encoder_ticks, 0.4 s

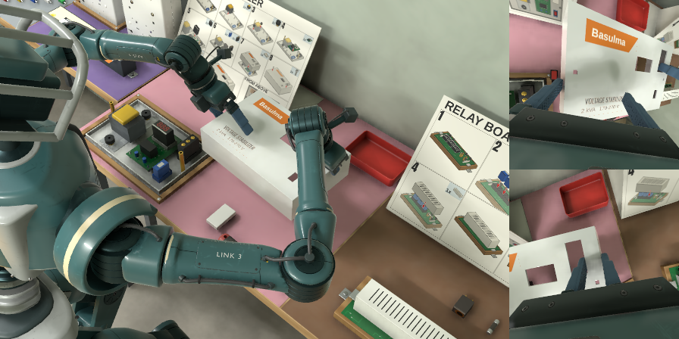R joints 84 57 -78 101 -109 80 47, 551 -292 168, 41 -1 -91, -6 -100 -2, 27. L joints 81 18 -74 94 -106 75 67, 499 -56 177, 25 -42 -87, -18 -91 38, 110. Torso joints 320. Base. Camera -229 -790 1214, 48 44 -76, 67 -74 0
3000,2699,1164,3195,808,2958,2586,27,2967,2254,1203,3123,847,2903,2809,110,320,0,0,2048

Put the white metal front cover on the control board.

3001,2696,1169,3201,817,2956,2599,0,2964,2262,1208,3133,849,2894,2804,110,320,0,0,2048
